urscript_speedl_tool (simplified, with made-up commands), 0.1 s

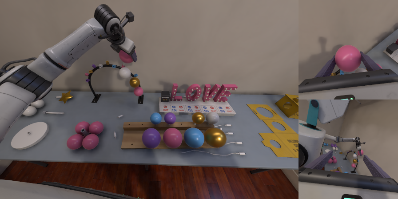R 234 88 55, -84 7 54, 51 -25 83, 128. L -124 225 592, 3 69 73, 82 39 -41, 92. Base. Head 9 45. Camera 598, 0 71 71, 100 0 0

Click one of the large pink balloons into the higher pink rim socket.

right: speedl(in_tool([0.000, 0.000, 0.000, 0.00, 0.00, 0.00]), a=5)
right: rq_move(0)
left: speedl(in_tool([-0.052, -0.009, 0.055, 0.00, 0.00, 0.00]), a=5)
left: rq_move(93)
set_base([0.000, 0.000, 0.00])
set_head([0.00, 0.00])
